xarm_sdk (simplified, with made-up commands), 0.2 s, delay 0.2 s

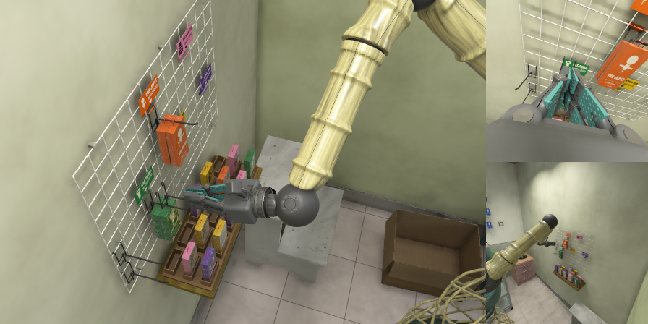R 891 -55 477, 92 -21 -32, -22 -97 0, 2. Base. Camera 740 496 1301, 5 -62 -78, -100 -8 0
arm.set_servo_cartesian([891.4, -54.9, 477.4, 179.6, -71.5, -12.5])
arm.set_gripper_position(19)
base.move(0.0, 0.0, 0.0)

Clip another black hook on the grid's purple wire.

arm.set_servo_cartesian([854.8, -160.7, 456.6, 179.3, -70.1, -12.6])
arm.set_gripper_position(0)
